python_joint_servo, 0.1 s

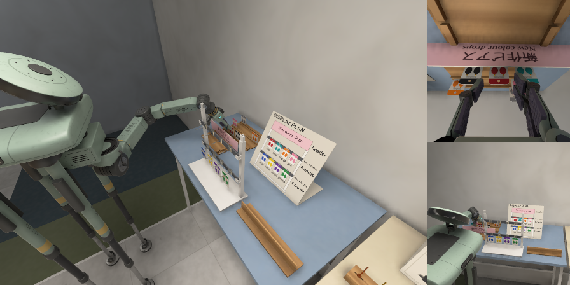R joints -65 97 77 93 105 75 139, 870 193 102, 57 11 -81, -18 98 0, 59. Torso joints 600. Base. Camera 499 -782 747, 22 77 -60, 95 -32 -7
arm.servo_j([-1.137, 1.698, 1.351, 1.621, 1.827, 1.302, 2.434])
arm.gripper.move(0.059)
torso.move(0.600)
base.move(0.000, 0.000, 0.000)

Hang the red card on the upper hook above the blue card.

arm.servo_j([-1.126, 1.687, 1.365, 1.610, 1.848, 1.281, 2.433])
